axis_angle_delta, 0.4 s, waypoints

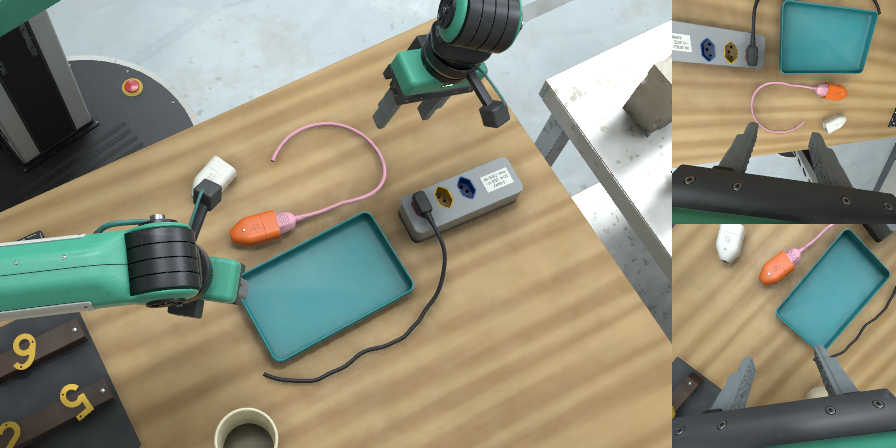R 633 -42 179, -5 25 -97, 75 65 13, 67. L 619 283 231, -13 -25 -96, -30 -91 28, 58. Camera 953 -187 1249, -25 28 -93, 64 76 6

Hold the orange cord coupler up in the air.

right position: -3.4 5.0 -4.8; rotation: 0.26 0.16 -0.95 26.0; gripper: 6.0
left position: 2.5 -2.2 -2.0; rotation: -0.64 0.19 -0.75 13.3; gripper: 5.0
